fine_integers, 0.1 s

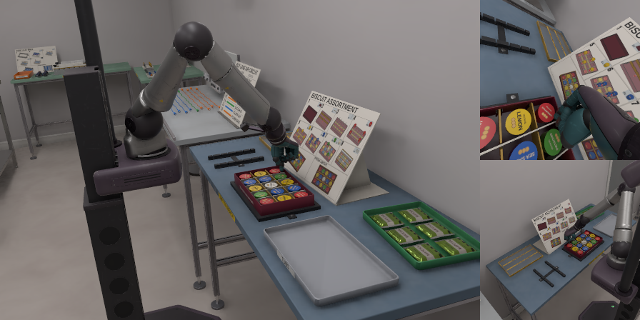R 495 -37 902, 1 0 -100, 71 71 1, 0, tips 22 45 80, 17 48 124, 6 43 75, -10 40 66, -22 38 60. Base. Camera -22 -1389 1460, 25 91 -34, 95 -29 -7
49470,-3748,90191,11986,29003,91,0,2152,4465,8034,1721,4764,12445,580,4333,7455,-978,4014,6619,-2206,3831,5976,0,0,0

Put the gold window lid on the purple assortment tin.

49451,-3810,90483,11992,29004,91,0,2148,4463,8025,1701,4781,12482,579,4331,7444,-980,4014,6610,-2257,3802,6042,-2,0,0
